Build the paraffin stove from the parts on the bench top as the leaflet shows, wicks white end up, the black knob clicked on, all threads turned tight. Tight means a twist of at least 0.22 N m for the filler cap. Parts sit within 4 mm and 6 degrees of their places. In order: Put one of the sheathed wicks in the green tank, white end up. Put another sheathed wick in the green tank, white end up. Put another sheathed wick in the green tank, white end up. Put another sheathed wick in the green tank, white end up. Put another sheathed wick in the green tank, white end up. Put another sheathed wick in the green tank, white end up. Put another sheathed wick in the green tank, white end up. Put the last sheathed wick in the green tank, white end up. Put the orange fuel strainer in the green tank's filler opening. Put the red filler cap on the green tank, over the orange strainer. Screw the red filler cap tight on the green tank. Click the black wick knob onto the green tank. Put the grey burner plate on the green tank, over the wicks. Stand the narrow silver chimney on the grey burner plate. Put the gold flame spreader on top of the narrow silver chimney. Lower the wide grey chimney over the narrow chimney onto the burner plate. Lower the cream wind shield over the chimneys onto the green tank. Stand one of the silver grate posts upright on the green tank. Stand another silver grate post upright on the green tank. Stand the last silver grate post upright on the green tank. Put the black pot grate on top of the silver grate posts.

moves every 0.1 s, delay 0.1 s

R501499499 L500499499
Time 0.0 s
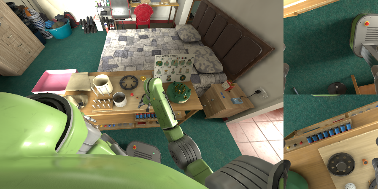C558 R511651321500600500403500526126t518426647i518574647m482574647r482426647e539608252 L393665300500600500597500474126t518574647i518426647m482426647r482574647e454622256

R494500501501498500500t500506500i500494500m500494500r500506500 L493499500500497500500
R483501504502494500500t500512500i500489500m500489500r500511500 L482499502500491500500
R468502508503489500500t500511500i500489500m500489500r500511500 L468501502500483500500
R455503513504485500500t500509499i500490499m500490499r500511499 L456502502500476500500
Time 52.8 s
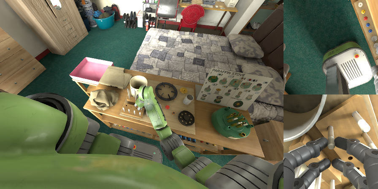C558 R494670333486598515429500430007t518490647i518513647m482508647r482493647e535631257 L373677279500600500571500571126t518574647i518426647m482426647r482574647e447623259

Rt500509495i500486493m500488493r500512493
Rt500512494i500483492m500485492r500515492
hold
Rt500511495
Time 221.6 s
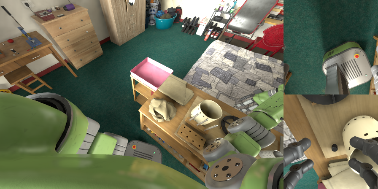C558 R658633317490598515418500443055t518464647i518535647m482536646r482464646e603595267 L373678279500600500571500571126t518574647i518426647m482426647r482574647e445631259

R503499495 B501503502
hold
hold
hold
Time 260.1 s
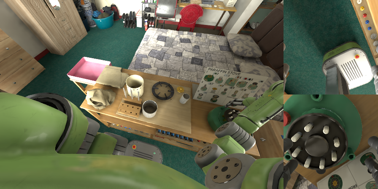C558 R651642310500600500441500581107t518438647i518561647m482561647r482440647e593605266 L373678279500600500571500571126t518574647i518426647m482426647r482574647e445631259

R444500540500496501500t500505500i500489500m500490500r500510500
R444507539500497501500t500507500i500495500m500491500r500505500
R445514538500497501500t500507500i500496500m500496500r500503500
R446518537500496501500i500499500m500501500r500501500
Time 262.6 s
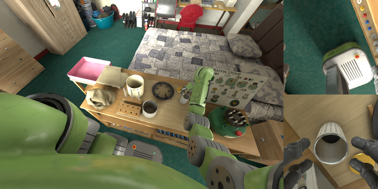C558 R591664353500600500430500571055t518465647i518536647m482536647r482464647e566619282 L373678279500600500571500571126t518574647i518426647m482426647r482574647e445631259

R500512499t500505499i500493499m500493499r500507499
R500507499t500511497i500484496m500484496r500516496
Rt500518494i500475492m500476492r500524492
Rt500519495i500474492m500475492r500525492
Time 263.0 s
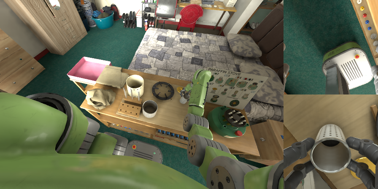C558 R592668353500600500430500571043t519470646i518530646m482529646r482471646e566620282 L373678279500600500571500571126t518574647i518426647m482426647r482574647e446631259

Rt500518495
hold
R500502498i500475492
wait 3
R507495493
R516486487
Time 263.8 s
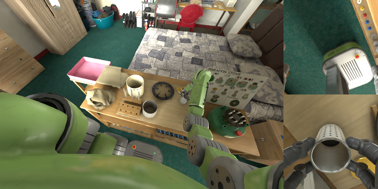C558 R592668353500600500429500571041t519472646i518529646m482528646r482472646e566621282 L373678279500600500571500571126t518574647i518426647m482426647r482574647e446631259

R526474481
R532466476
R538461472
R541459470
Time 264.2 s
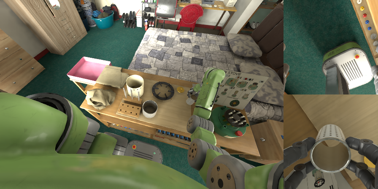C558 R603657344500600501430500571041t519472646i518529646m482528646r482472646e570619278 L373678279500600500571500571126t518574647i518426647m482426647r482574647e445631259

R543459468
R544460468
R545462467
R546463466
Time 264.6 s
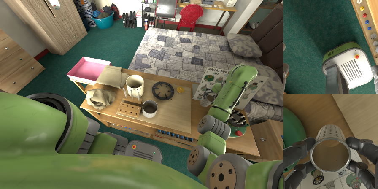C558 R621640331500600501430499571041t519472646i518529646m482528646r482472646e578608274 L373678279500600500571500571126t518574647i518426647m482426647r482574647e445631259

R547467465
R548470465
R549476464
R550480463
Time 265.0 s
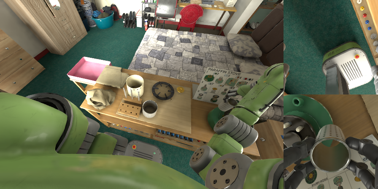C558 R642627317500600501430499571041t519472646i518529646m482528646r482472646e587594269 L373678279500600500571500571126t518574647i518426647m482426647r482574647e445631259

R545490467
R536499473
R521509483
R508513492t499517495i501475492m501477493r501524493
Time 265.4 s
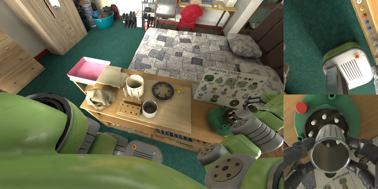C558 R659624304499600500430499571041t519472646i518529646m482528646r482472646e598588265 L373678279500600500571500571126t518574647i518426647m482426647r482574647e445631259

R501510498i501475492m501477493r501524493
Ri501475492m501477493r501524493
Ri501475491m501477492r501524492
Ri501475491m501477492r501524492
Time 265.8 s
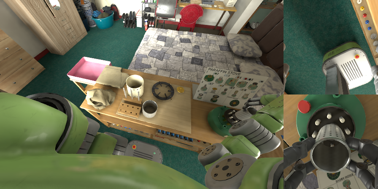C558 R660628303500600500430500571041t519472646i518529646m482528646r482472646e599591264 L373678279500600500571500571126t518574647i518426647m482426647r482574647e445631259

Ri502475491m502477492r502524492
R499499499i502475492m502477493r502524493
R498502499i502475492m502477492r502524492
R497508499i502475492m502477493r502524492
R498512499i502475492m502477493r502524492e497507498
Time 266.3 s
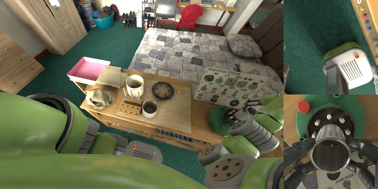C558 R660629303500600500430500571041t519472646i518529646m482528646r482472646e599592264 L373678279500600500571500571126t518574647i518426647m482426647r482574647e445631259

R498513499i502475492m502477493r502524493e497505498
R499512499i502475492m502477493r502524493e498505498
R499511499i502475492m502477493r502524492e498506499
R499510499i502475492m502477493r502524492e498505499
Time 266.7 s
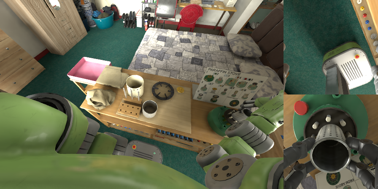C558 R660634303500600500430500571041t519472646i518529646m482528646r482472646e598595264 L373679279500600500571500571126t518574647i518426647m482426647r482574647e445631259

R499510499i502475492m502477493r502524492
R499507499i502475492m502477493r502524492
R499503499i502475492m502477493r502524492
R499501499i502475492m502477493r502524492
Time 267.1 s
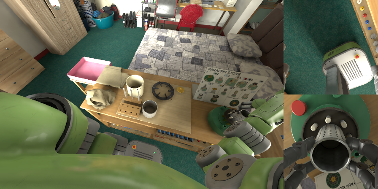C558 R660638303500600500430500571041t519472646i518529646m482528646r482472646e597597263 L373678279500600500571500571126t518574647i518426647m482426647r482574647e445631259

Ri502475492m502477493r502524493
Ri502475492m502477492r502524492
Rt499509498i501487497m501488497r501513497
Rt500501500i500499500m500499500r500501500
Rt500499500i500501500m500501500r500499500
Rt500499500i500501500m500501500r500499500
Rt500498500i500501500m500501500r500498500
Rt500498500i500502500m500502500r500498500
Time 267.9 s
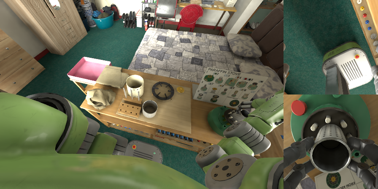C558 R660638304500600500430500571046t519469646i518531646m482530646r482470646e598597263 L373678280500600500571500571126t518574647i518426647m482426647r482574647e445631259

Rt500492500i500507500m500508500r500492500
Rt499493500i500507500m500509500
Rt499495500m500506500
Rr500498500
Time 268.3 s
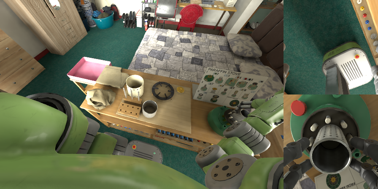C558 R660639303500600500430500571059t519462646i518537646m482537646r482463646e597597263 L373678279500600500571500571126t518574647i518426647m482426647r482574647e445631259

R499495499
R499488499
R500484499
R499484500
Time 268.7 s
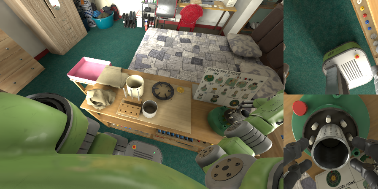C558 R660636303500600500430500571061t518462646i518538646m482538646r482462646e597596263 L373678279500600500571500571126t518574647i518426647m482426647r482574647e445631259

R499489499
hold
hold
hold
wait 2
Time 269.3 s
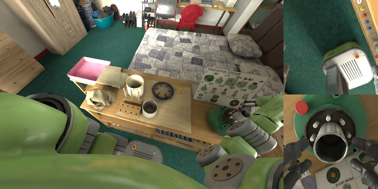C558 R660632303500600500430500571061t518462646i518538646m482538646r482462646e598593264 L373678279500600500571500571126t518574647i518426647m482426647r482574647e445631259

R498499500
hold
hold
hold
R497488501t500505500i500495500m500495500r500505500e498487500 Le500501500
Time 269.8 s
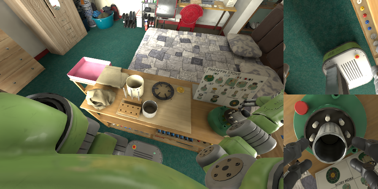C558 R659632304500600500430500571061t518462646i518538646m482538646r482462646e598593264 L373678279500600500571500571126t518574647i518426647m482426647r482574647e445631259

R492478504501499499500
R475484514502497498500t500505500
R458499525504496497500t500505500i500495500m500496500r500505500
R448507533505496496500t500501500i500498500m500498500r500502500
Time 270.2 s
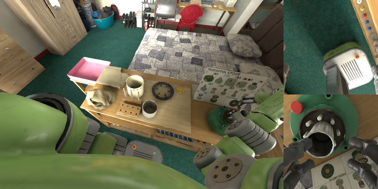C558 R655628307501600502428500570052t518466646i518534646m482534646r482466646e594590264 L373679279500600500571500571126t518574647i518426647m482426647r482574647e445632259

R445512537505495497500t500507498i500489498m500489498r500511498
R447517540505495497500t500501500i500499500m500500501r500501500e467516504 Le500501500
R451522542504496497500t500507499i500490499m500491499r500510499
R456524545504497498500t500498501i500503501m500503501r500497501
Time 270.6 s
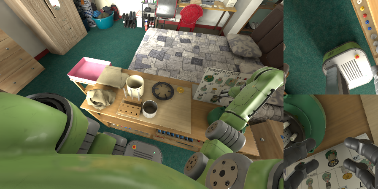C558 R631634325508599510423500564041t518471646i518528646m482528646r482472646e580600265 L373679279500600500571500571126t518574647i518426647m482426647r482574647e445632259

R461527547504496498500
R464529549505496498500t500497501
R466531549506496497500
R467531550507495496500
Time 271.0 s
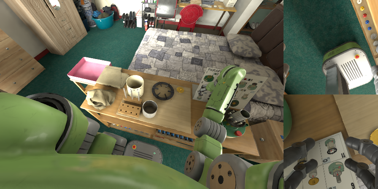C558 R616644343510598514420500560043t518470646i518529646m482529646r482471646e572608272 L373679279500600500571500571126t518574647i518426647m482426647r482574647e445632259

R469531550507495496500
R471532551507495496500
R472533550506495497500
R476530546506496497500
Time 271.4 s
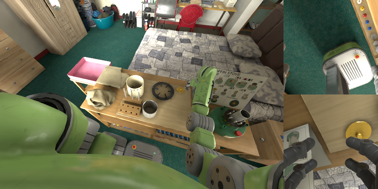C558 R601660368515596523416500554044t518470647i518530646m482530646r482470646e567612280 L373679279500600500571500571126t518574647i518426647m482426647r482574647e445632259

R480526540505497497500
R486519529504498498500
R492511518503498499500
R497505508
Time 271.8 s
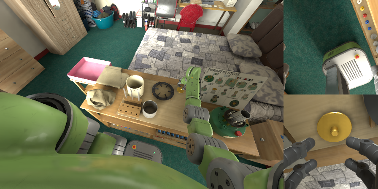C558 R593670383517595528414500551044t518470647i518530646m482530646r482470646e563610290 L373679279500600500571500571126t518574647i518426647m482426647r482574647e445632258

R500501501502500500500
hold
hold
hold
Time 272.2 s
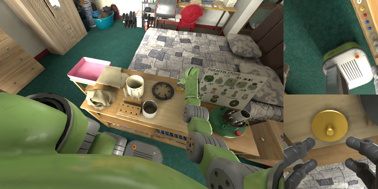C558 R593671384517594530414500550044t518470647i518530646m482530646r482470646e563610291 L373679279500600500571500571126t518574647i518426647m482426647r482574647e445632259

hold
R501499499
R502499499
hold
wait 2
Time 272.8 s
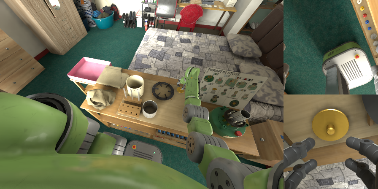C558 R593671384517594530414500550044t518470647i518530646m482530646r482470646e563610291 L373679279500600500571500571126t518574647i518426647m482426647r482574647e445632259

R502507502t500505500i500496500m500495500r500505500
R503514504
R503518504t500505500i500496500
R502518503t500505500i500496500m500495500r500504500
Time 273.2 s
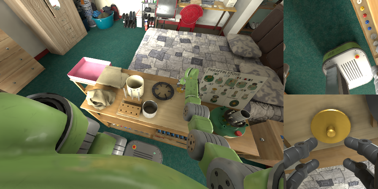C558 R594675386517594529414500550036t518475647i518527646m482526646r482474646e564609293 L373679279500600500571500571126t518574647i518426647m482426647r482574647e445632259

R501516501t500505500i500496500m500496500r500504500
R500511499t500505500i500496500m500496500r500504500
R500506498t500505500i500496500m500496500r500504500
Rt500505500i500496500m500496500r500504500
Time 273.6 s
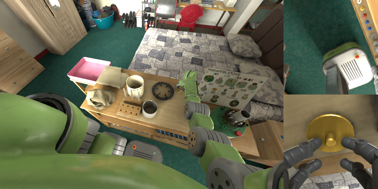C558 R594681387517594530414500550026t518481647i518523646m482522646r482478646e564608294 L373679279500600500571500571126t518574647i518426647m482426647r482574647e445632259

Rt500505500i500496500m500496500r500504500
Rt500505500i500496500m500496500r500504500
R500501499t500505500i500496500m500496500r500504500
Rt500505500i500496500m500496500r500504500
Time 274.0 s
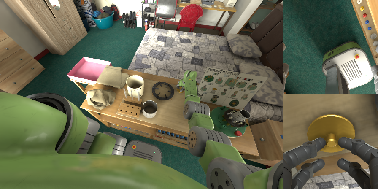C558 R595681387517594530414500550016t518486647i518518646m482517646r482483646e565608295 L373679279500600500571500571126t518574647i518426647m482426647r482574647e445632259

Rt501500500i500496500m500496500r500504500
R499501499500500500500i500501500m500496500r500504500
Ri500501500m500496500r500504500
Rm500495500r500504500
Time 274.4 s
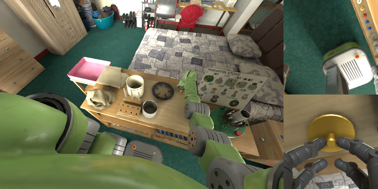C558 R594681387517594530413500550014t519486647i518516647m482513646r482487646e564608295 L373679279500600500571500571126t518574647i518426647m482426647r482574647e445632259

Rm500495500r500504500
Rm500495500r500504500
Rm500495500r500505500
Rr500505500
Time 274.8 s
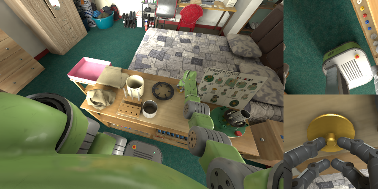C558 R594681387517594530413500550015t519486647i518517646m482507647r482492646e564608295 L373679279500600500571500571126t518574647i518426647m482426647r482574647e445632259

Rt500507497i500491497m500492496r500508496
Rt500513494i500481492m500483490r500517490
R500501498t500519491i500475488m500475485r500524485
Rt500517492
Rm500477486
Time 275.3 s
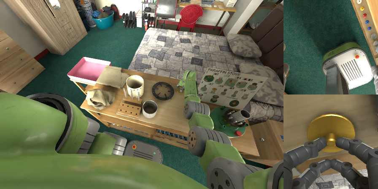C558 R594681387517594530413500550010t519488646i518514646m482505646r482494645e564608295 L373679279500600500571500571126t518574647i518426647m482426647r482574647e445632259

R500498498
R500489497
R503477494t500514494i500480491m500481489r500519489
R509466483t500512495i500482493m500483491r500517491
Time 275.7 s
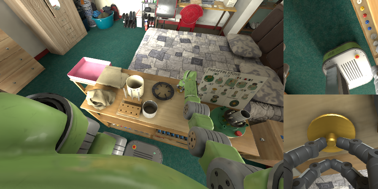C558 R594680386517594529414500550010t519489646i518514645m482505645r482495645e564608294 L373679279500600500571500571126t518574647i518426647m482426647r482574647e445632259

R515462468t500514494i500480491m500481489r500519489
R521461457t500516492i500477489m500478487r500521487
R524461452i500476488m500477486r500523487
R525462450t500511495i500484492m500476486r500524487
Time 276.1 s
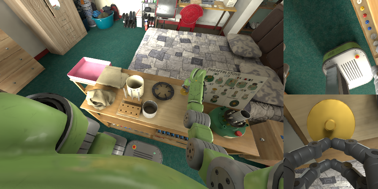C558 R600665375517594530413500550000t519495643i518506642m482505645r482495645e565614282 L373679279500600500571500571126t518574647i518426647m482426647r482574647e445632259

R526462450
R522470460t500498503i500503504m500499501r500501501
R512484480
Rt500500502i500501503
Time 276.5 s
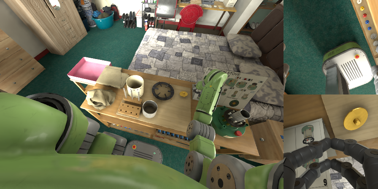C558 R610650355517594531413499550000t519495644i518507644m482505646r482494646e567617271 L373679279500600500571500571126t518574647i518426647m482426647r482574647e445632259

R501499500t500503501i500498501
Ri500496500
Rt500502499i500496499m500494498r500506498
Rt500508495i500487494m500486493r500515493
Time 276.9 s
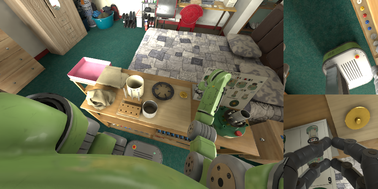C558 R611649354517594530414500550000t519495647i518508647m482506647r482493647e567616270 L373679279500600500571500571126t518574647i518426647m482426647r482574647e445632259

R497501504499500501500t500504497i500493496m500491495r500509495
R492505513496500502500t500490500i500507499m500507499r500494499
R486509524493500504500t500478501i500520501m500521500r500479500
R481512533491500505500t500477501i500523501m500524501r500477501
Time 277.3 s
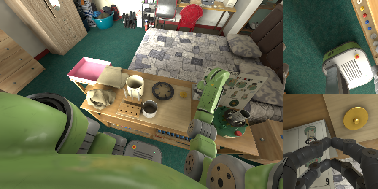C558 R610650356516595528414500550000t519495646i518507646m482506647r482494646e568615274 L373679279500600500571500571126t518574647i518426647m482426647r482574647e445632259

R479517535491500505500i500517501
R481524532492500505500m500509500r500491500
R487530521495500504500
R493532510
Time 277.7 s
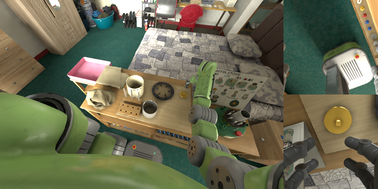C558 R601659370508599513414500550042t519471647i518529647m482529647r482471647e569605289 L373679279500600500571500571126t518574647i518426647m482426647r482574647e445632259

R498529502
R500521499
R500512498
R500504499
